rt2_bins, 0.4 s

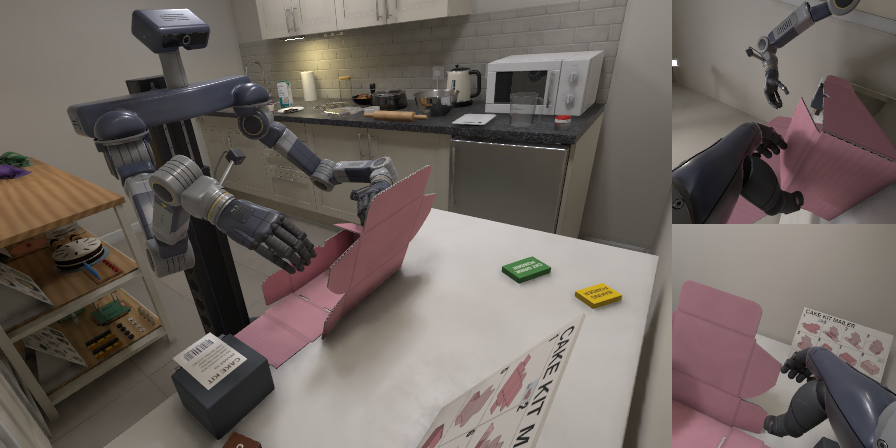R 671 -204 204, 25 40 -88, 96 -3 26, 65, tips 15 6 125, 21 86 126, 4 86 125, -12 86 122, -27 88 109. L 633 102 100, 60 -49 -63, 3 80 -60, 65, tips 15 -7 124, 21 -86 125, 4 -86 125, -12 -87 122, -28 -89 109. Base. Camera 1133 -573 546, -62 65 -45, 76 64 -11

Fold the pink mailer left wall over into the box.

0 180 130 108 139 121 129 108 128 126 127 128 130 128 128 129 128 128 128 128 128 128 128 128 128 128 128 128 128 89 128 128 128 128 128 128 128 128 128 128 128 128 128 128 128 128 128 128
